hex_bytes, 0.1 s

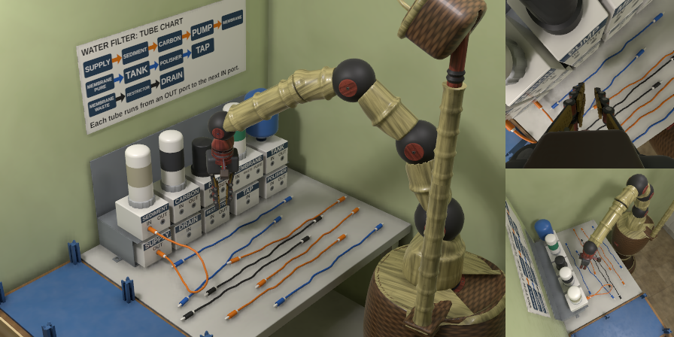R -92 1247 1969, -3 99 17, 99 0 15, 20. Camera 1418, 0 50 87, 100 0 0

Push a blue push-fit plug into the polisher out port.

8BF9018657C480391ED8E
